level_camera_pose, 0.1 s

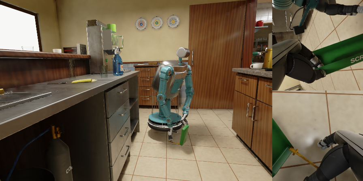R 427 899 1766, 59 75 29, -60 65 -46, 96, tips 16 -12 123, 21 104 125, 5 106 126. L 551 742 1694, 36 72 -59, 90 -10 43, 0, tips 15 -40 124, 20 -53 125, 3 -53 125. Base. Camera 1026, -1 18 98, 100 4 0
R607725692559575529440565454096t500500500i500500500m500500500 L638685674536572441590490543000t500500500i500500500m500500500 B500500500

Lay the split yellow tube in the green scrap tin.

R607726692559575529439565454096i500501500 L635685673533572440591491539000t500486495i500509497m501508496
